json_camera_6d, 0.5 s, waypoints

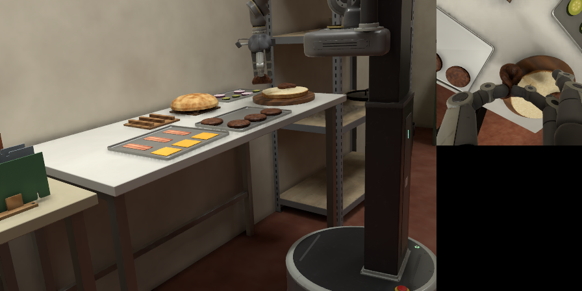R 185 -298 1961, 8 96 27, 14 -28 95, 2, tips 0 -14 157, 30 95 176, 0 12 160, -30 95 176. Base. Camera 1252, -8 -96 -28
{"arm": {"position": [0.185, -0.298, 1.961], "rotation": [-0.986, 0.037, 0.160, 0.144, -0.277, 0.950], "gripper": 0.002, "thumb": [0.000, -0.014, 0.157], "index": [0.030, 0.095, 0.176], "middle": [0.000, 0.012, 0.160], "ring": [-0.030, 0.095, 0.176]}, "base": [0.000, 0.000, 0.000]}

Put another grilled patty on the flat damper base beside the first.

{"arm": {"position": [0.242, -0.328, 2.043], "rotation": [-0.995, 0.094, -0.046, -0.069, -0.265, 0.962], "gripper": 0.000, "thumb": [0.000, -0.008, 0.154], "index": [0.030, 0.094, 0.176], "middle": [0.000, 0.001, 0.154], "ring": [-0.030, 0.095, 0.176]}, "base": [0.000, 0.000, 0.000]}
